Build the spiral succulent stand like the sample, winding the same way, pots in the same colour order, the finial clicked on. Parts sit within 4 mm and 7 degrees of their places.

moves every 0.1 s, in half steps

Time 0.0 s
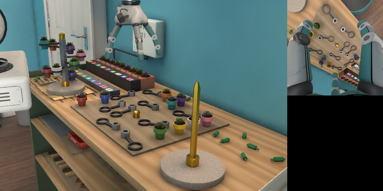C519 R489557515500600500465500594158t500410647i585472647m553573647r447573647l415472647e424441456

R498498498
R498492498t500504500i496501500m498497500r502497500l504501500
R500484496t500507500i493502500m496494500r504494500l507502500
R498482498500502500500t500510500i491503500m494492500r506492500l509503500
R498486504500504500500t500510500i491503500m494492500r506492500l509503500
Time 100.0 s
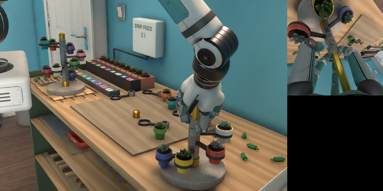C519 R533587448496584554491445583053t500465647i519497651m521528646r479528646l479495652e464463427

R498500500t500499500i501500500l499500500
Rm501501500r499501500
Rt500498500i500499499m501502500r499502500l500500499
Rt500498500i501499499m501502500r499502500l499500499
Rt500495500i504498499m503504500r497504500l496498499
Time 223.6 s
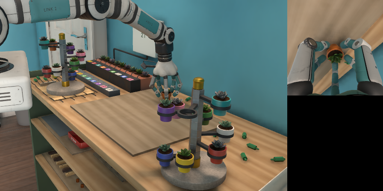C519 R523616586508599509596490525054t500465647i533489646m520528647r480528646l467489646e458518506

Rt500507500i494502501m496494500r504495500l506502501
R498496496t500510500i491503500m497495500r505492500l509503500
Rt500505500i494502500m497495500r503496500l506502500
Rt500499500i494502500m499499500r500499500l505502500
R498498496t500504498i494502497m496494497r503495497l506502497
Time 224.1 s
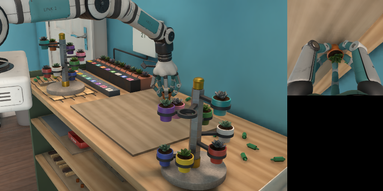C519 R523616586508599509596490525043t500471647i527491648m517524648r483524647l473491648e458517506

Rt500509496i489503494m493490494r507491495l510503494
Rt500511495i486505492m491487492r509488493l515505492
R498484496m491488493
R498460496m492488494r508489494
R497430490i487504494
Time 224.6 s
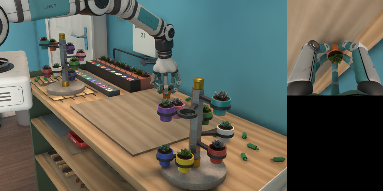C519 R523611586508599509596490525040t500473646i526492646m516523646r483523646l474491646e458514506

R499406476502502500500
R499398452
R500404428500504500500
R499414410498506500500
R500422396498506500500
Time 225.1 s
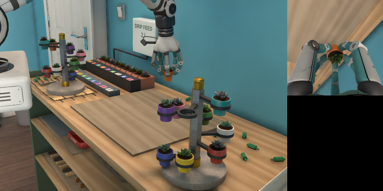C519 R523586569509599509597490521040t500473646i526491646m516523646r483523646l474491646e455485496

R499426384500506502500
R499430376500508502500
R501434374498508500500
R501436374498508500500
R501438374498508500500
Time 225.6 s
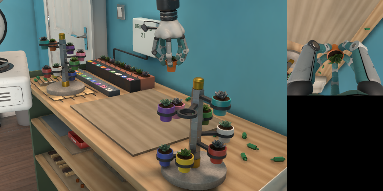C519 R524568535509599509598490514040t500473646i526491646m516523646r483523646l474491646e448460475

R501442372498508502500
R501446370498508502500
R503450368498508500500
R503452368498508500500
R500456366500510500500
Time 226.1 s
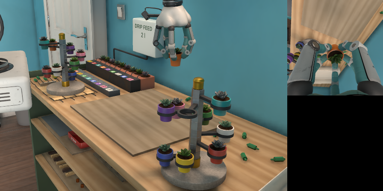C519 R524555500509599508599490507040t500473646i526491646m516523646r483523646l474491646e438446456

R502462364500510500500
R502466362498508500500
R502470362498508502500
R502472362498508500500
R502476362498506500500
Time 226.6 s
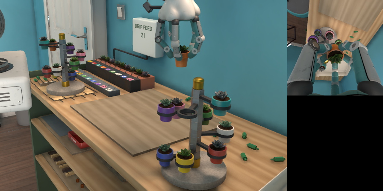C519 R524547463510599508599490499040t500473646i526491646m516523646r483522646l474491646e428441443

R500486362498506500500
R502498366498506500500
R501514382498506500500
R501534406
R503558442498502500500
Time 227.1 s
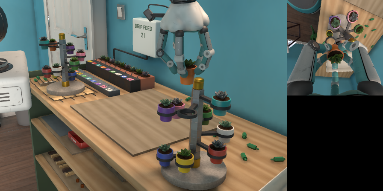C519 R524551432510599507599490494040t500473646i526491646m516523646r483523646l474491646e428440436

R502570472
R499562490
R498542496
R498520498t500510496i488505495r509489494l514505494
hold
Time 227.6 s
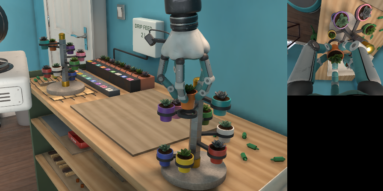C519 R525563430510599506599490494040t500473646i526492646m516523646r483523646l474492646e435443434

hold
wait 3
R498498500
R498498502
hold
hold
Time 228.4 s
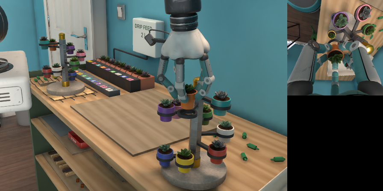C519 R525563431510599506599490494040t500473646i527492646m517523646r484523646l474492646e435443434

R500510498500502502500
R500522496498502504500
R500528498
R498530500
R496526500
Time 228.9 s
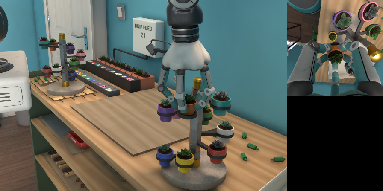C519 R525570431508600505599492493040t500473646i527492646m517523646r484523646l474492646e439445434

R496518500
R496508498
hold
hold
R498500500t500508497i490503496m494491496r507492496l510504496
Rt500503499i497501499m498497499r502497499l503501499
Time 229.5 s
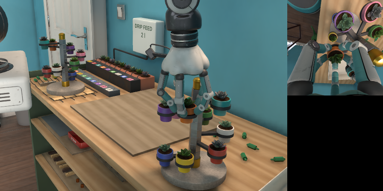C519 R525572431508599505599492493040t500473646i527492647m517523646r484523646l474492646e441446434

R498500498t500499500i501500500m500501500r499500500l500499500
Rl499500500
Rt500499500m500500499r500501500
Ri501500500m500500499r500501500l499500500
Rt500497500i503499500m502502500r499502500l497499500
